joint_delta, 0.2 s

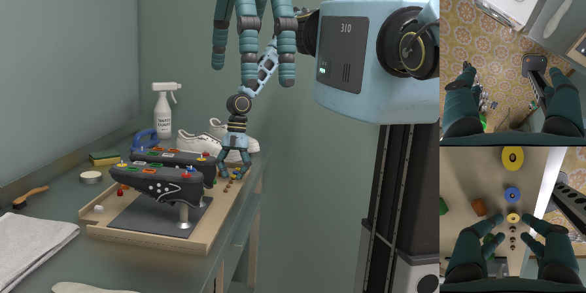R joints 69 108 -124 118 86 -31 -151, 215 -416 932, 11 23 -97, -89 45 0, 27, tips 19 -22 131, 19 22 131, -19 22 131, -19 -22 131. L joints -11 129 20 93 -52 93 -75, 430 388 1362, 0 0 -100, 0 -100 0, 112, tips 19 66 131, 19 -66 131, -19 -66 131, -19 66 131. Torso joints 889. Base. Camera 574 853 1413, -23 -93 -28, -97 23 3

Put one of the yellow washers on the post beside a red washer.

R499499500502490503504491t500505500i500496500m500494500r500505500 L499501500499500500500500 B500500500
